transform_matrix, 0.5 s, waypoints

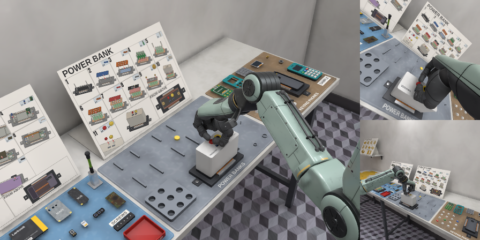R 539 -54 923, 0 0 -100, 99 17 0, 1, tips 23 41 130, 25 68 131, 8 54 76, -14 52 67. Base. Camera -53 497 1665, 62 -46 -64, -62 -79 -3
matrix: -0.169 0.986 0.001 0.539 0.986 0.169 0.005 -0.054 0.004 0.002 -1.000 0.923; gripper: 0.001; thumb: 0.023 0.041 0.130; index: 0.025 0.068 0.131; middle: 0.008 0.054 0.076; ring: -0.014 0.052 0.067
base: 0.000 0.000 0.000

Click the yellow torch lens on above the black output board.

matrix: -0.169 0.986 0.001 0.542 0.986 0.169 0.004 -0.055 0.004 0.001 -1.000 0.932; gripper: 0.009; thumb: 0.023 0.034 0.130; index: 0.024 0.076 0.131; middle: 0.008 0.053 0.081; ring: -0.014 0.051 0.072
